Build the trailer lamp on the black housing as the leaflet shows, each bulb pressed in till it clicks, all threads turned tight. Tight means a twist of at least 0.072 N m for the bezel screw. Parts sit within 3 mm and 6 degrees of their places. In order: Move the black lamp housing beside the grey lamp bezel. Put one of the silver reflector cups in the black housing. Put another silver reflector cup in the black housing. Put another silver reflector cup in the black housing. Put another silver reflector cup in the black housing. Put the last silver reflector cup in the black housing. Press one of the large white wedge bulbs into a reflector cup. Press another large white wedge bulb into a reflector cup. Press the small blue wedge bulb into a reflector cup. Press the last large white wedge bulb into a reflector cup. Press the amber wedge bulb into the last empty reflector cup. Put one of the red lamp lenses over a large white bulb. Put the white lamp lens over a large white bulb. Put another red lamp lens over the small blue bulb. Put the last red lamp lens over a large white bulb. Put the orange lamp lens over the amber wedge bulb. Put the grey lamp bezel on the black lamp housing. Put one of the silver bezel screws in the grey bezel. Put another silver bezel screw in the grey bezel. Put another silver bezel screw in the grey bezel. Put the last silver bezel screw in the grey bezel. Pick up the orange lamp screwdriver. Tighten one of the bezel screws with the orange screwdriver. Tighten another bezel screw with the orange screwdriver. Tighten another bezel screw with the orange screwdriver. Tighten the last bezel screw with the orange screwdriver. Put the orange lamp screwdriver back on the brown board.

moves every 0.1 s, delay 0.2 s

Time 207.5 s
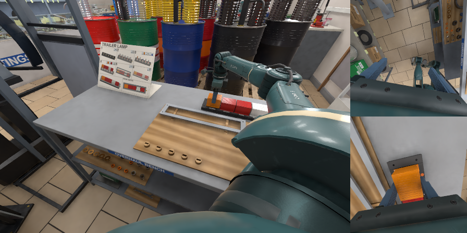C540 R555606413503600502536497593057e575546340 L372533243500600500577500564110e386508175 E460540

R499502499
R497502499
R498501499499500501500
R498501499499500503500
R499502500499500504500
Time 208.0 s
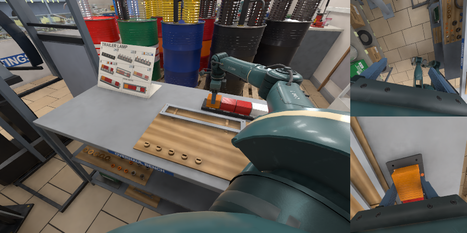C540 R555607412506600502536496593057e575547340 L372533243500600500577500564110e386508175 E460540

R500503500498500505500
R500504500
R501505500
R501503500500500501500
hold
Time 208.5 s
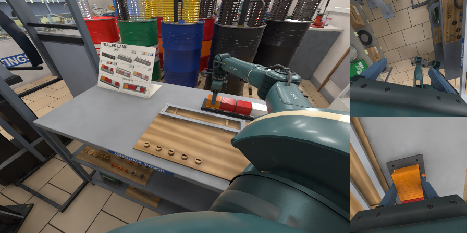C540 R555608413500600500536500593057e575547340 L372533243500600500577500564110e386508175 E460540

hold
R500501500500500499513
hold
hold
hold
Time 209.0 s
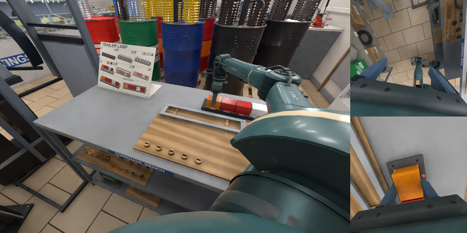C540 R555608413500600500536500593064e575547340 L372533243500600500577500564110e386508175 E460540

hold
hold
R500493500
R500483500
R500468500
R500457498
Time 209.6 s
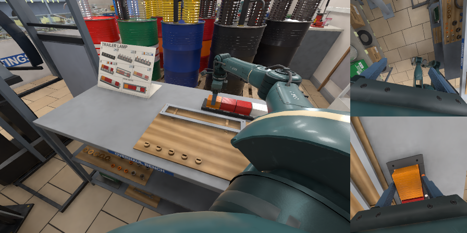C540 R555603412500600500536500593070e575546340 L372533243500600500577500564110e386508175 E460540

R498458489
R495466479500501500540
R492480466
R490491454
R489498447499499500500
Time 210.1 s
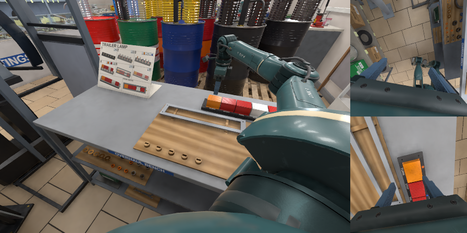C540 R553586401500600501536499593084e584541335 L372533243500600500577500564110e386508175 E460540

R488501448
R490505456
R492508468
R495509482499500501500
R498508493
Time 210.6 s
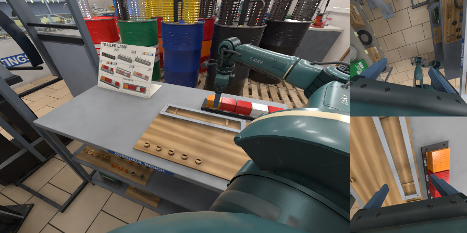C540 R548588379500600501536499593110e598539324 L372533243500600500577500564110e386508175 E460540

R500504498
hold
hold
hold
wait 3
R497504501
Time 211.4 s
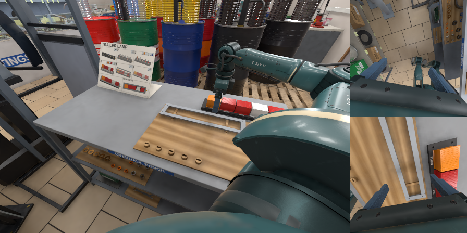C540 R548589378500600500536500593110e598539323 L372533243500600500577500564110e386508175 E460540

R494508502
R490513504
R486518506
R482522507500499500500
R482523508
R482523508
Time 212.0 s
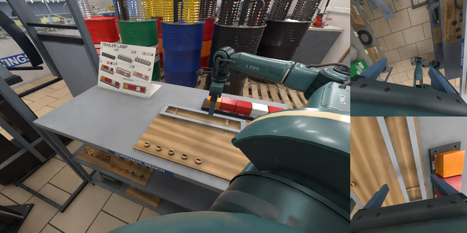C540 R542596380500600500536500593110e594541327 L372533243500600500577500564110e386508175 E460540

R483523507
R487523505
R492521503
R497518501
R499515500
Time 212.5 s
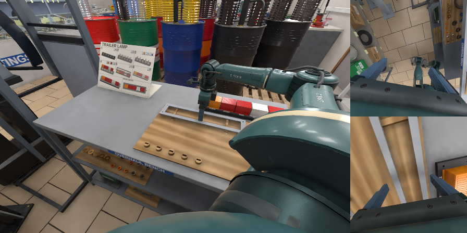C540 R534608383500600500535500594110e588545332 L372533243500600500577500564110e386508175 E460540

R500510500
R500506500
R500503500
hold
hold
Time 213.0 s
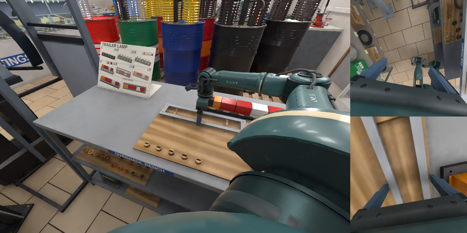C540 R534614383500600500535500594110e587546333 L372533243500600500577500564110e386508175 E460540

R500500500500500499460
R500500500500500499460
R500500500500500500460
hold
hold
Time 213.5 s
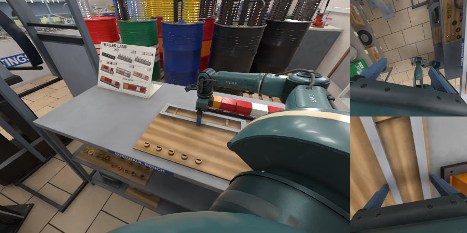C540 R534614384500600500535500594110e587546333 L372533243500600500577500564110e386508175 E460540

hold
R500500500500500500460
R500500500500500500490
R500500500500500500490
R500500500500500500490
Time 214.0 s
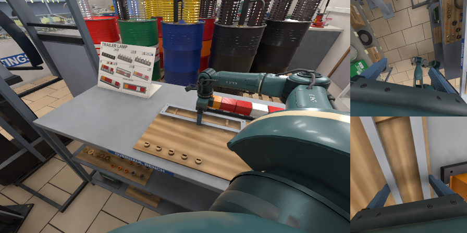C540 R534614384500600500535500594099e587546333 L372533243500600500577500564110e386508175 E460540

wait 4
R500496500
R500491500
R500478500
R501468501
R508463502
R517466502
R531477504
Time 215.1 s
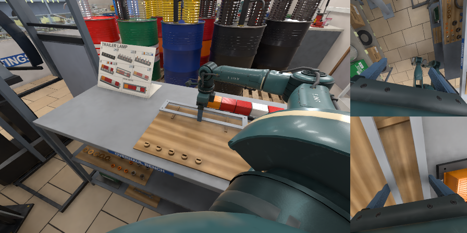C540 R535602384500600500535500594099e589544332 L372533243500600500577500564110e386508175 E460540

R543488507
R551496508
R553498508
R554499508500501499500
R554499508
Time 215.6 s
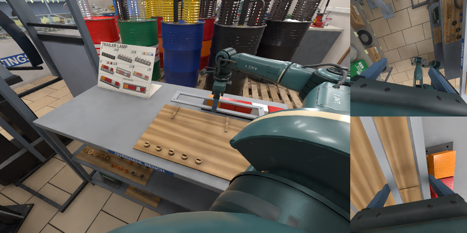C540 R555596387500600500535500594099e598540324 L372533243500600500577500564110e386508175 E460540

R553499508
R550500507
R541504506
R530507504
R516508502
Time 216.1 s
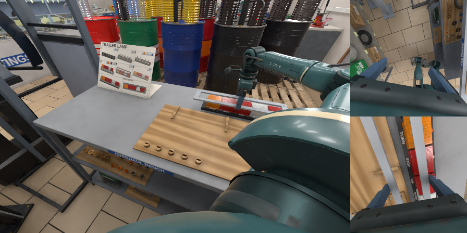C540 R582596391500600500535500594099e602538319 L372533243500600500577500564110e386508175 E460540

R506506501
hold
hold
hold
hold
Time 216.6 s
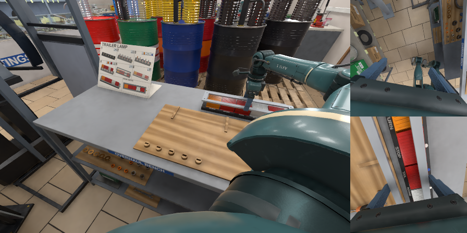C540 R588599392501600500535500594099e602538319 L372533243500600500577500564110e386508175 E460540

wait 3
R500500502502500499500
R500501505504501497500
R502502508507501495500
R503503511509500494500
R503503510508500495500
R503503508505500497500
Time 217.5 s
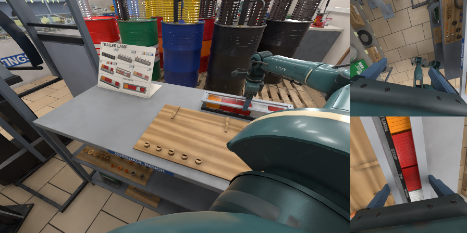C540 R589600396508599511536487593099e603537318 L372533243500600500577500564110e386508175 E460540

R503503505
R503502502
R502502500500500501500
R501502499501500502500
R501503500501500502500
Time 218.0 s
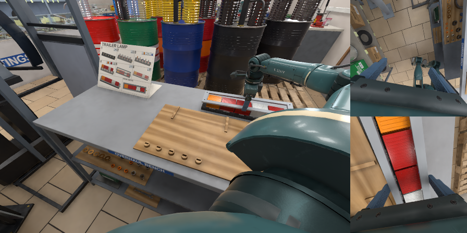C540 R590602398509599514536484592099e603537318 L372533243500600500577500564110e386508175 E460540

R500503500501500502500
R500503501
R500502502500500501500
R500501503498499501500
R500500503497500502500
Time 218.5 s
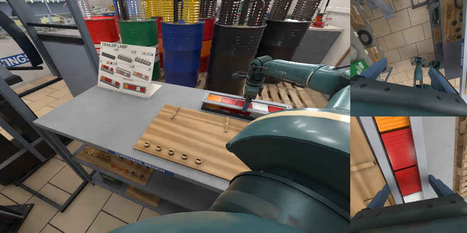C540 R590604398506599515536484592099e603537318 L372533243500600500577500564110e386508175 E460540

R500501501495500502500
R500502500493500503500
R500504500492500503500
R500506500493500502500
R500511499496500501500
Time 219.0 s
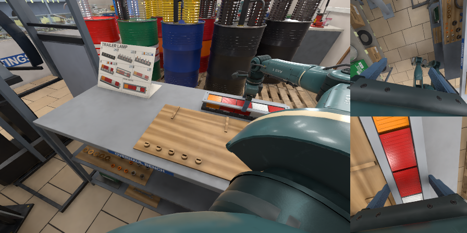C540 R591605399501600503536497593099e599540323 L372533243500600500577500564110e386508175 E460540

R500515499
R500517499
R500515500500500500500
R500510500
R500505500
